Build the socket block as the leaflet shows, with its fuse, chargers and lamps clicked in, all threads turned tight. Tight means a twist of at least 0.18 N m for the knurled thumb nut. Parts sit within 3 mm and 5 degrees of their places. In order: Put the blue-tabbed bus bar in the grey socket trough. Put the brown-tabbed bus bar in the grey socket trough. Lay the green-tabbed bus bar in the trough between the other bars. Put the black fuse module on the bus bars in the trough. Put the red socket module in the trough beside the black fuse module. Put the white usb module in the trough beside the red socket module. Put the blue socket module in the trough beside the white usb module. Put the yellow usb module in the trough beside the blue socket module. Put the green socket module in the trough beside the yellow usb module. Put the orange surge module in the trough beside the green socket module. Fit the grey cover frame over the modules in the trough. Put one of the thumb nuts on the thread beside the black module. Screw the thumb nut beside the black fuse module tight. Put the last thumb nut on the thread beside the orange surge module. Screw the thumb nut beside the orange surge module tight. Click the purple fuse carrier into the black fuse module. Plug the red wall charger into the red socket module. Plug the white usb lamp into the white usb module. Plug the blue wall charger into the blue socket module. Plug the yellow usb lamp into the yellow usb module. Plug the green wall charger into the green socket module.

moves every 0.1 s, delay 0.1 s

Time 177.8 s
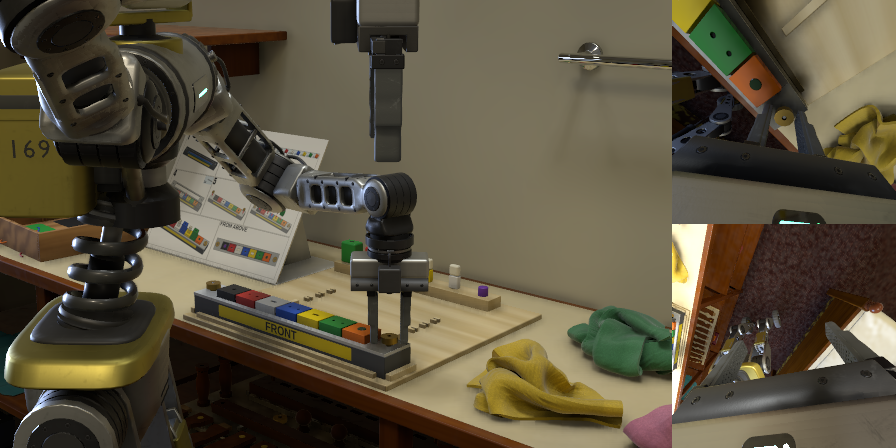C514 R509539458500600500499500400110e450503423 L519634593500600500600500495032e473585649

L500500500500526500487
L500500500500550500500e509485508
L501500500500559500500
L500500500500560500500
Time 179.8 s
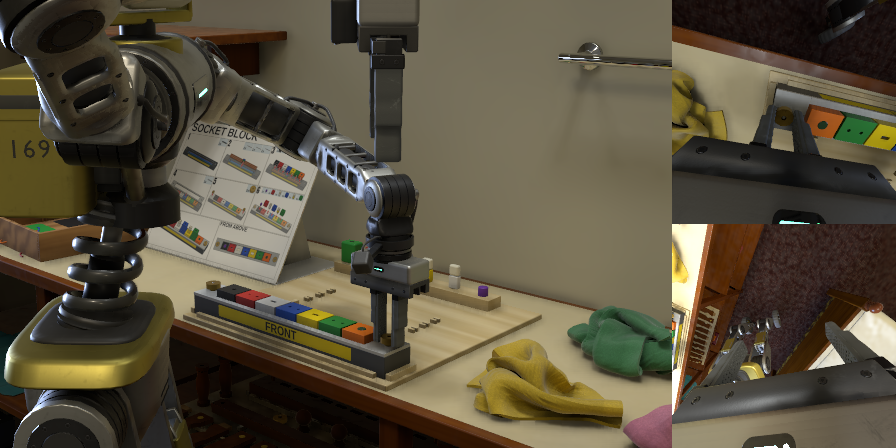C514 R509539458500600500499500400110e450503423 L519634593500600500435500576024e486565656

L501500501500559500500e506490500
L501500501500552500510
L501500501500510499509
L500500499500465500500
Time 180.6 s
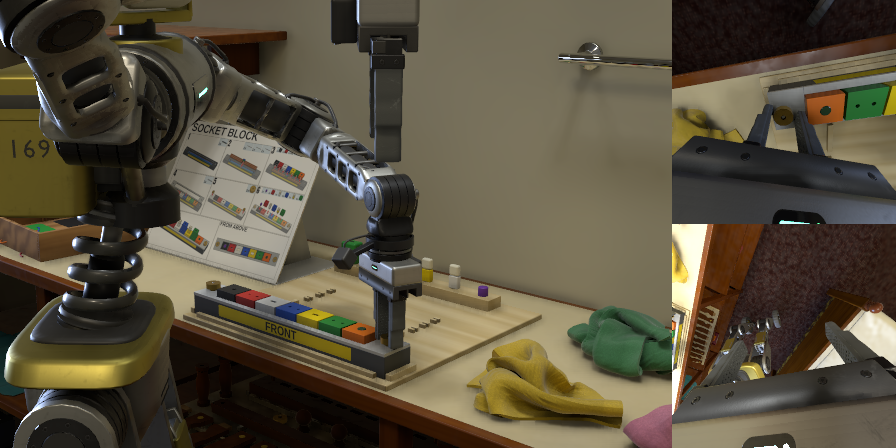C514 R509539458500600500499500400110e450503423 L519634593500600500449500586033e486564656

L500500500500441500500
L500499500500441500500
L499500500500440501500
L500500500500440500500
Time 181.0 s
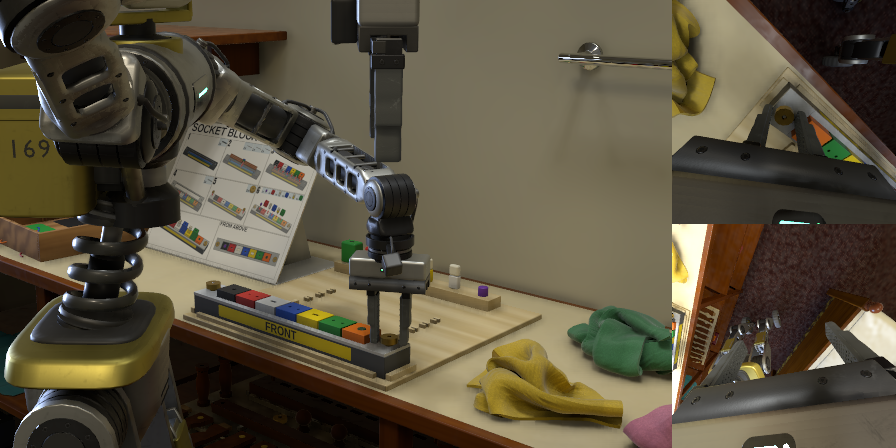C514 R509539458500600500499500400110e450503423 L519634593500600500400500503033e483568655

L500500500500440500500
L500500500500440500500
L500500500500440500500e496507498
L500500500500441500500
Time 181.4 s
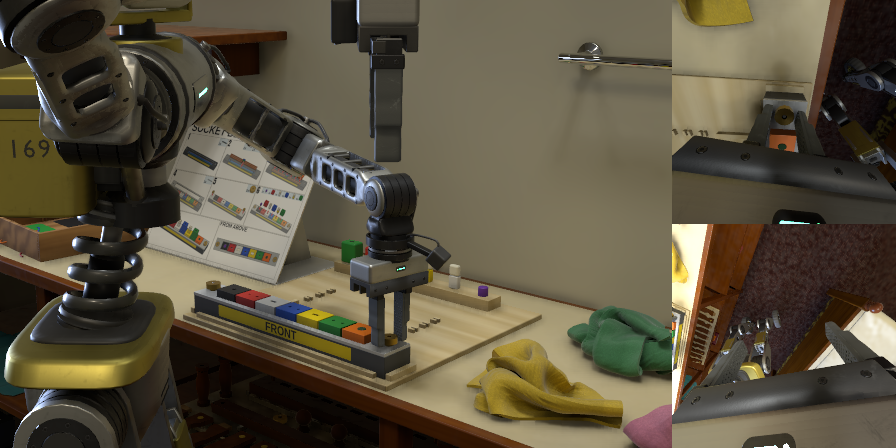C514 R509539458500600500499500400110e450503423 L519634593500600500428500431033e481572655

L500500500500441500500
L500501500500440500500
L500501500500440500500
L500500500500441500500
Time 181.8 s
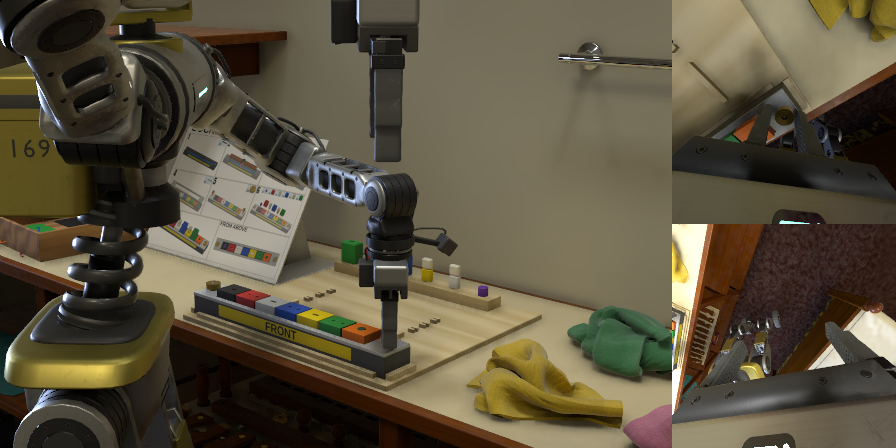C514 R509539458500600500499500400110e450503423 L519634593500600500520500402033e478577653

L500500500500441500500e494510496
L500500500500440500500
L500500500500440500500
L500500499500445500500
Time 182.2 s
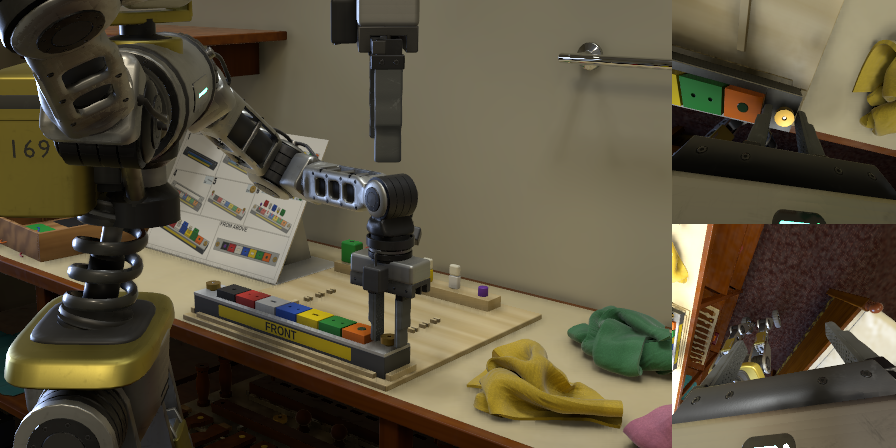C514 R509539458500600500499500400110e450503423 L519634593500600500583500445033e476581651

L500500500500465500500
hold
hold
hold
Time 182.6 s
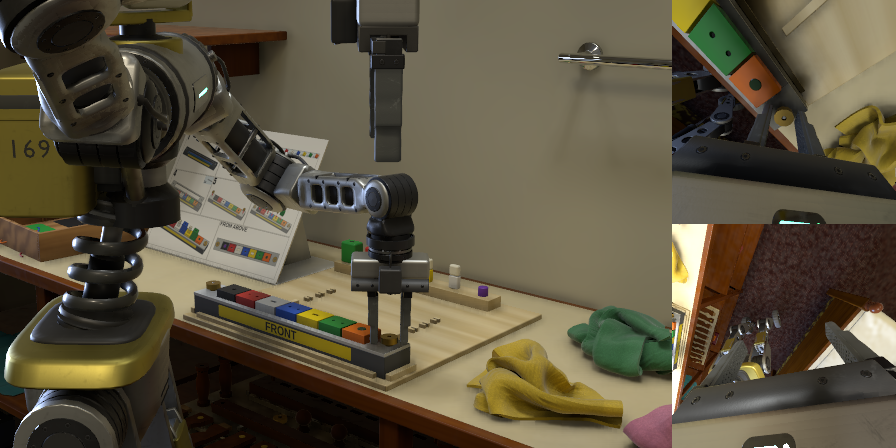C514 R509539458500600500499500400110e450503423 L519634593500600500600500495033e474585649

L500500500500525499487
L500500500500550499500e509486508
L500500500500559500500
L500500500500559500500
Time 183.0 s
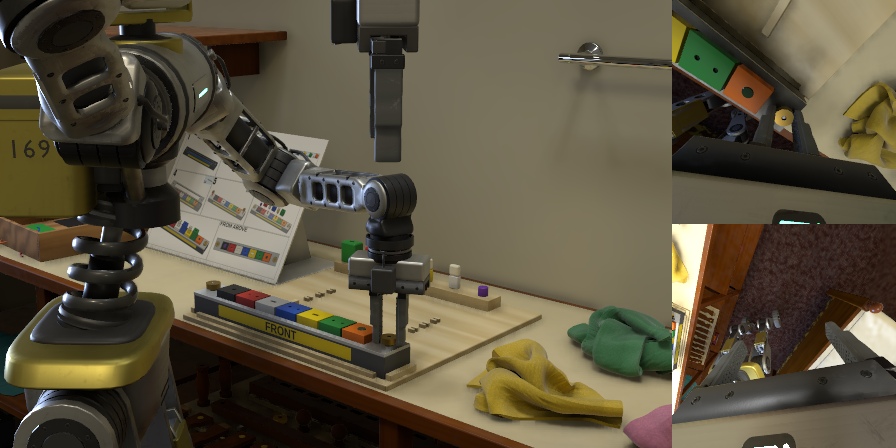C514 R509539458500600500499500400110e450504423 L519634593500600500592500460024e475582651

L500500500501560500500
L500500500501560500500
L500500500500560500500
L500500501500560500500
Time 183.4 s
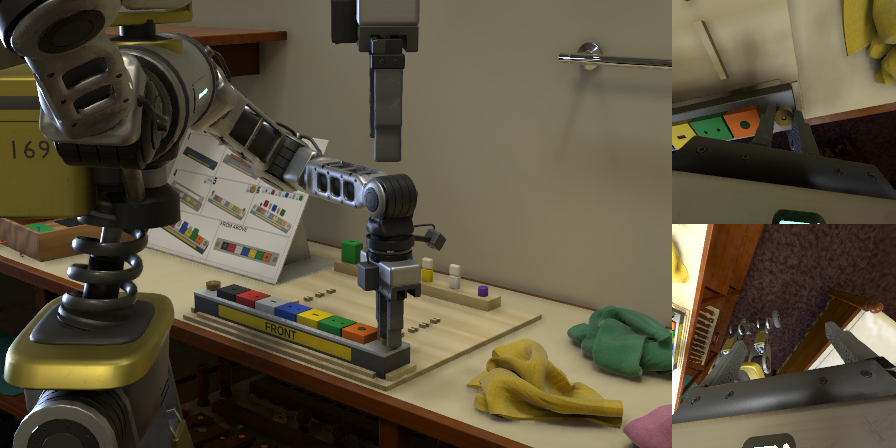C514 R509538458500600500499500400110e450504423 L519634593500600500526500403024e479577653

L500500501500559500500
L500500501500559500500e507487503
L500500501500560500500
L500500501500560500500
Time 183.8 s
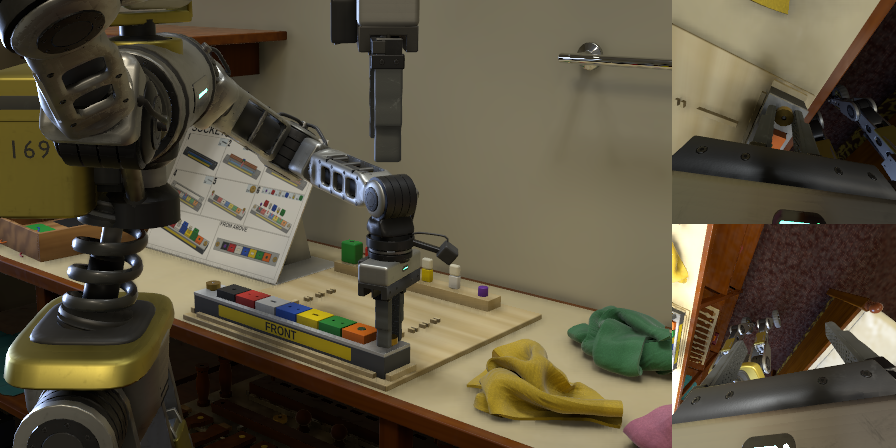C514 R509538458500600500499500400110e450503423 L519634593500600500441500419024e481572655

L500500501501560499500
L500500501500559499500
L500500501500559500500
L500500501501560500500
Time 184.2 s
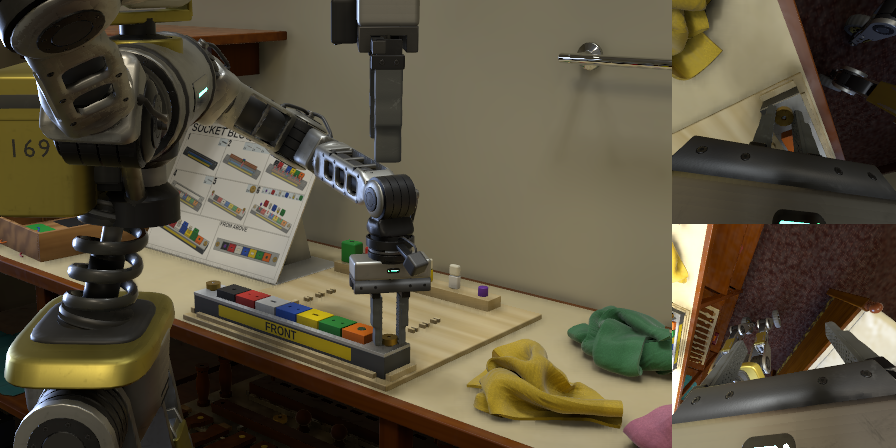C514 R509539458500600500499500400110e450503423 L519634593500600499400500496024e484568655

L500500501501560499500
L500500501500560499500
L501500501500560500500e506490501
L501500501500560500500
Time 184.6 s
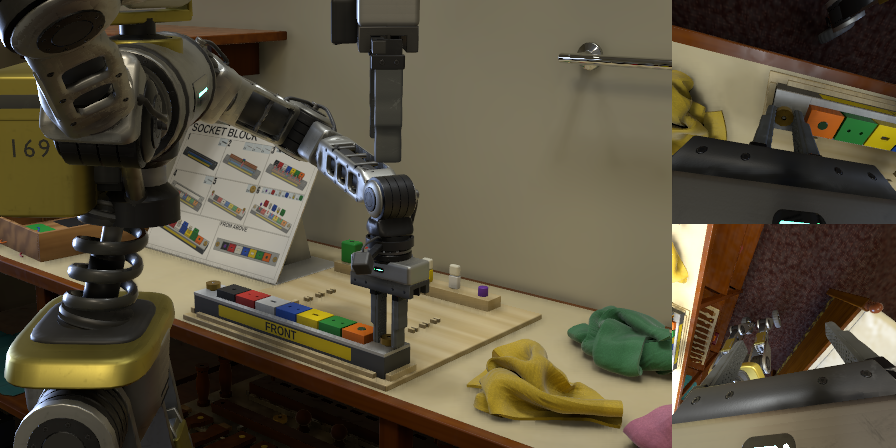C514 R509539458500600500499500400110e450503423 L519634593500600500435500576024e486565656

L501500501500559499500
L501500501500551499510
L501500501500510500509
L501500500500466500500
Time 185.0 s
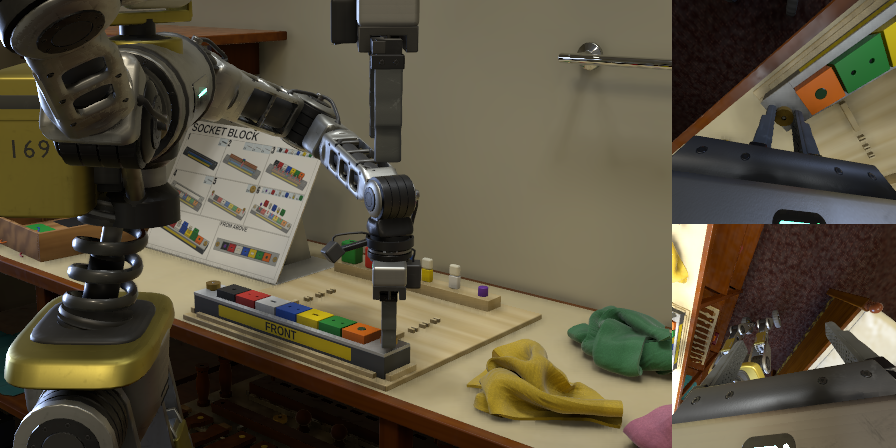C514 R509539458500600500499500400110e450503423 L519634593500600500513500599029e488561656

L499500499500445500500e497505500
L500499499500441500500
L500500500500440500500
L500500500500440500500
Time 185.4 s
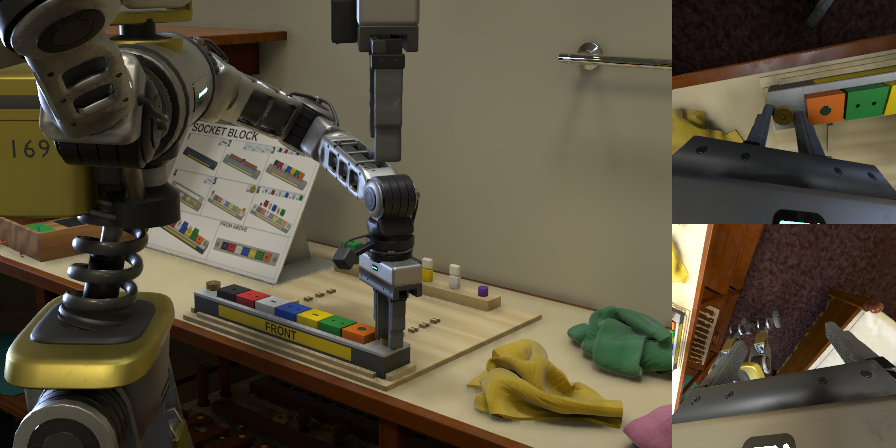C514 R509538458500600500499500400110e450503423 L519634593500600500449500586033e486563656

L500500500500440500500
L500500499500440500500
L500500500500440500500
L500500500500440500500
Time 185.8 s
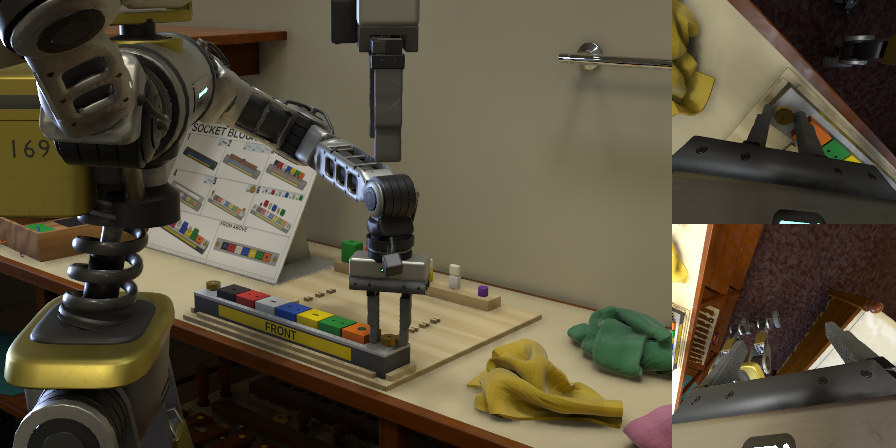C514 R509539458500600500499500400110e450503423 L519634593500600500400500502033e483569655

L500500500500441500500e496507499
L500500500500441500500
L500500500500440500500
L500500500500440500500
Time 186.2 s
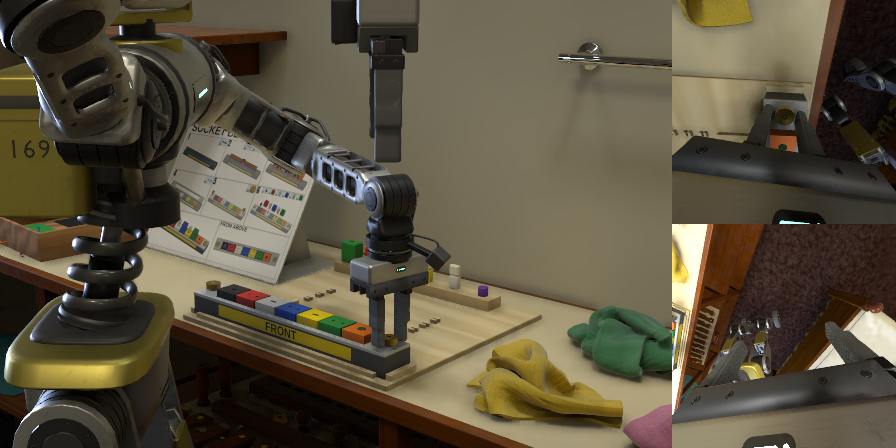C514 R509539458500600500499500400110e450504423 L519634593500600500428500431033e482571655

L500500500500440500500
L500501500499441500500e494508498
L500501500499441500500
L500500500500440500500
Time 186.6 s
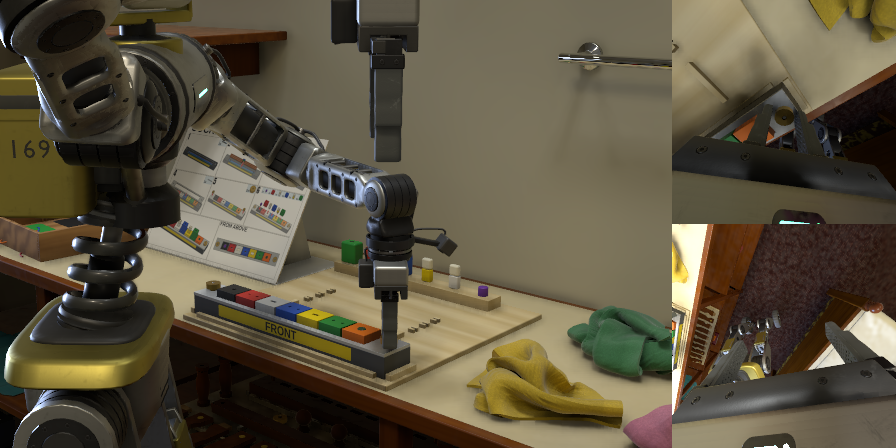C514 R509538458500600500499500400110e450503423 L519634593500600500520500402033e478577653

L500500500500440500500
L500500500500441500500
L500500500500441500500
L500500500500444500500e494511494
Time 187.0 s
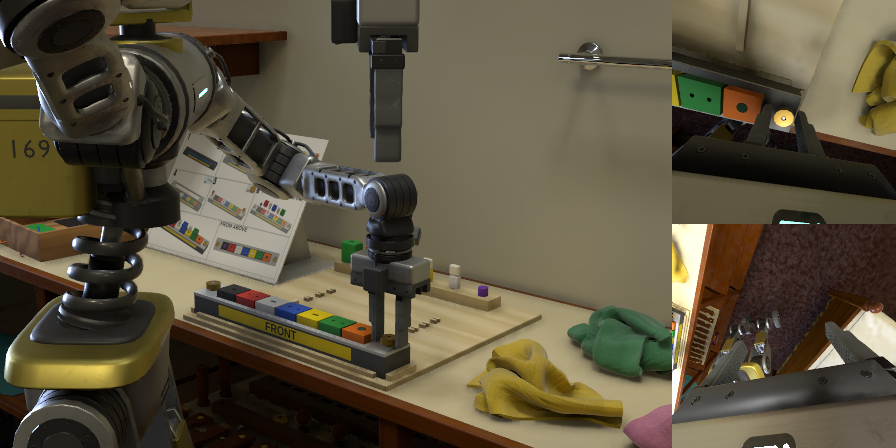C514 R509539458500600500499500400110e450503423 L519634593500600500583500445033e476581651

L499500500500465500500
L500500500500488500500
L500500500500498500500
hold
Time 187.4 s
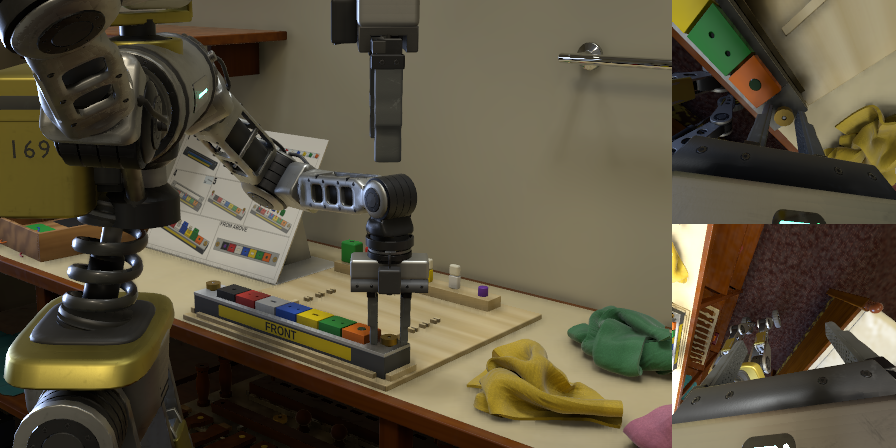C514 R509539458500600500499500400110e450504423 L519634593500600500600500495033e474584650

hold
L500500500500525500487
L500500500500550500500
L500500500500559500500
